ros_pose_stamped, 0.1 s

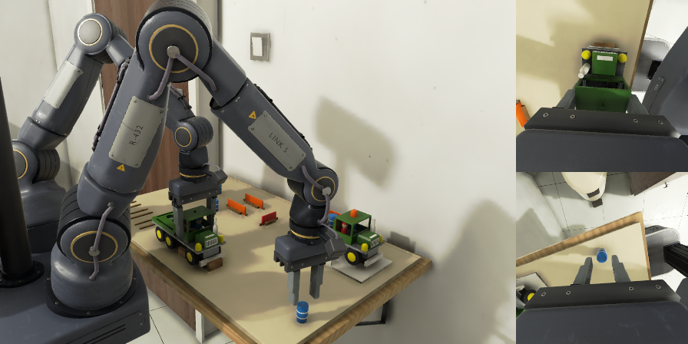R 344 -426 72, 0 0 -100, -97 26 0, 36. L 326 -99 92, 0 0 -100, -100 2 0, 75. Base. Camera -162 -840 531, 64 69 -33, 74 -67 2
right_pose: {position: {x: 0.3441, y: -0.4261, z: 0.0724}, orientation: {x: -0.610, y: 0.793, z: 0.001, w: 0.002}}
right_gripper: {position: 0.0357}
left_pose: {position: {x: 0.3264, y: -0.0985, z: 0.0924}, orientation: {x: 0.702, y: -0.713, z: -0.002, w: 0.001}}
left_gripper: {position: 0.0751}
base: {forward: 0.0000, left: 0.0000, turn_left: 0.000}

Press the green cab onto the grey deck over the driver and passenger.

right_pose: {position: {x: 0.3441, y: -0.4260, z: 0.0724}, orientation: {x: -0.610, y: 0.793, z: 0.001, w: 0.002}}
left_pose: {position: {x: 0.3264, y: -0.0982, z: 0.0858}, orientation: {x: 0.702, y: -0.712, z: -0.001, w: 0.002}}
left_gripper: {position: 0.0657}
base: {forward: 0.0001, left: 0.0001, turn_left: 0.000}
